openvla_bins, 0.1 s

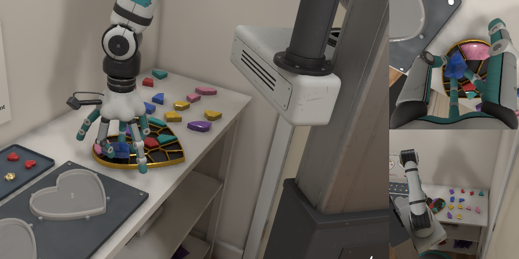R -171 40 900, -12 86 49, 55 -36 75, 41, tips 0 -28 147, 94 -31 143, 18 24 146, -17 23 146, -94 -31 143. Base. Camera 535, 12 -87 -48

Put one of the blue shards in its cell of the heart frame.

128 128 128 128 128 128 43 128 128 128 128 128 128 128 128 128 128 128 128 128 128 128 128 128 128
